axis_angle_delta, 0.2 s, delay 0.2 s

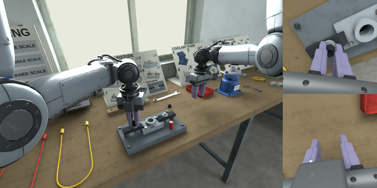R 250 -330 64, 1 0 -100, 1 -100 0, 40. L 191 66 81, 0 0 -100, -59 -81 0, 16. Base. Camera -206 190 414, 82 -34 -46, -42 -91 -7

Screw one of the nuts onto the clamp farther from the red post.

right position: 0.0 0.0 0.0
left position: 0.0 0.0 0.0; rotation: 0.00 0.00 -1.00 45.7; gripper: 3.1
base: 0.0 0.0 0.0
